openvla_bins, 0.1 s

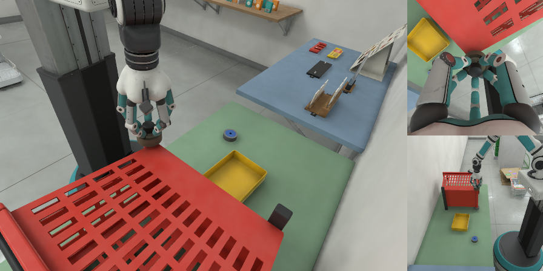R -127 -25 526, -9 73 67, -75 -50 44, 36, tips 0 -26 146, 25 -8 147, 15 21 146, -15 21 147, -25 -8 147. Base. Camera 658, 9 -73 -67

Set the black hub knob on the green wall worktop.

128 128 128 128 126 126 53 128 130 128 125 129 128 126 125 128 130 126 128 130 129 128 128 128 128
